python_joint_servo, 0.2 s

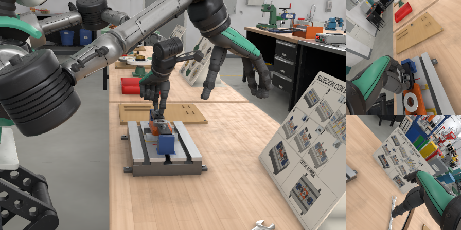R joints 111 90 -74 112 -93 82 -158, 467 -401 258, 0 1 -100, 100 0 0, 96, tips 15 -12 123, 21 106 124, 4 106 125, -13 107 122, -28 104 102. L joints 120 7 -112 85 100 -108 159, 489 42 107, 1 -1 -100, -2 -100 1, 17, tips 15 -25 124, 15 -70 125, 6 -44 74, -10 -40 66, -21 -39 60. Torso joints 207. Base. Camera 32 -1099 437, 39 88 -27, 92 -39 4
right.servo_j([1.945, 1.567, -1.284, 1.953, -1.622, 1.428, -2.752])
right.gripper.move(0.096)
right.move_thumb(0.015, -0.012, 0.123)
right.move_index(0.021, 0.106, 0.124)
right.move_middle(0.004, 0.106, 0.125)
right.move_ring(-0.013, 0.107, 0.122)
right.move_little(-0.028, 0.104, 0.102)
left.servo_j([2.101, 0.125, -1.957, 1.479, 1.744, -1.880, 2.780])
left.gripper.move(0.017)
left.move_thumb(0.015, -0.025, 0.124)
left.move_index(0.015, -0.070, 0.125)
left.move_middle(0.006, -0.044, 0.074)
left.move_ring(-0.010, -0.040, 0.066)
left.move_little(-0.021, -0.039, 0.060)
torso.move(0.207)
base.move(0.000, 0.000, 0.000)

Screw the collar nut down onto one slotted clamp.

left.servo_j([2.096, 0.118, -1.955, 1.465, 1.754, -1.888, 2.797])
left.gripper.move(0.010)
left.move_thumb(0.015, -0.029, 0.124)
left.move_index(0.015, -0.065, 0.125)
left.move_little(-0.021, -0.039, 0.059)
